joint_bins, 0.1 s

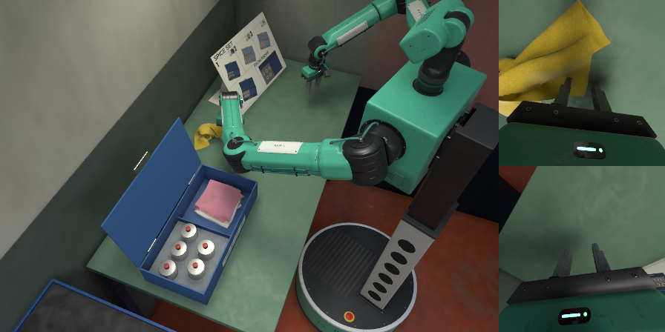R joints 98 45 -122 105 -91 63 -106, 553 -249 978, -1 0 -100, 26 96 0, 38. L joints 65 18 -84 60 -112 77 -19, 705 123 863, 2 2 -100, -88 -47 -2, 38. Torso joints 763. Base. Camera -140 946 2135, 41 -46 -78, -75 -66 -1

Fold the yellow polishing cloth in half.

128 128 128 128 128 128 128 88 128 128 128 128 128 127 128 79 128 128 128 128
